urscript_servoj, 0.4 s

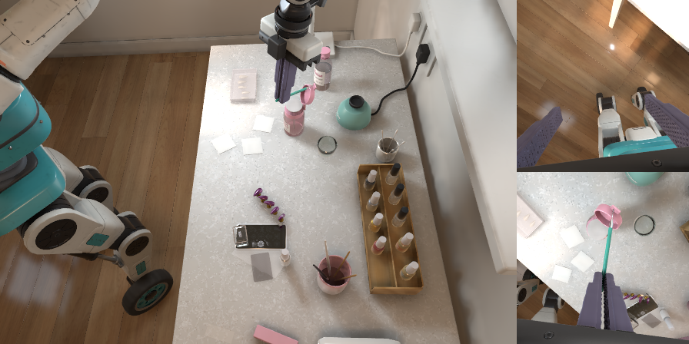R joints 105 -4 126 54 50 81 -35, 544 -402 945, -17 1 -99, -5 -100 0, 5. L joints 108 37 -76 121 115 -103 88, 322 125 1113, 0 0 -100, 0 -100 0, 128. Torso joints 386. Camera 149 -819 1602, 29 41 -87, 73 -68 -8
servoj([1.8299, -0.0756, 2.2053, 0.9403, 0.8737, 1.4066, -0.6096]) # right
rq_move(246) # right
servoj([1.8802, 0.6535, -1.3243, 2.1079, 2.0147, -1.8026, 1.5379]) # left
rq_move(0) # left
set_torso([0.386])

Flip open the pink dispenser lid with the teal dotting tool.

servoj([1.7923, -0.0330, 2.1996, 0.8328, 0.8651, 1.4509, -0.5686]) # right
rq_move(255) # right
